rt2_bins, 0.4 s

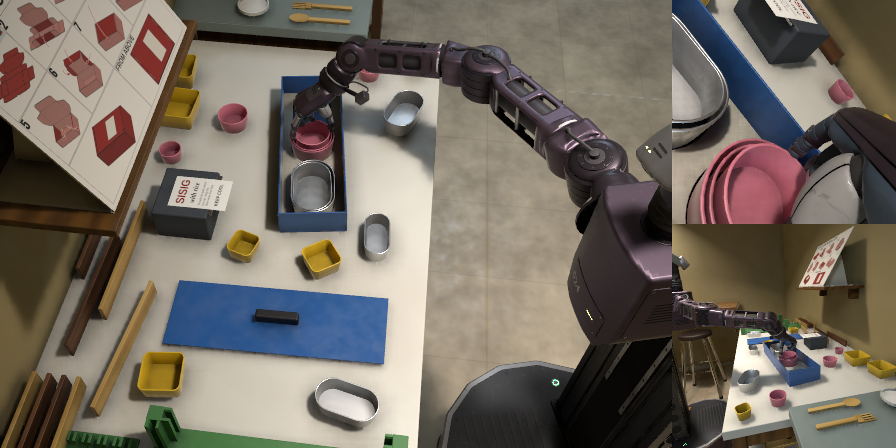R 491 -560 61, 0 0 -100, 99 15 0, 49, tips 13 -3 105, 12 80 106, 6 37 53, -8 36 47, -19 35 43. Base. Camera 596 553 1196, -9 -60 -79, -99 14 0

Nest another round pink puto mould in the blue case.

0 129 128 129 128 128 128 141 127 110 127 127 146 127 128 128 128 128 128 128 128 128 128 128 128 128
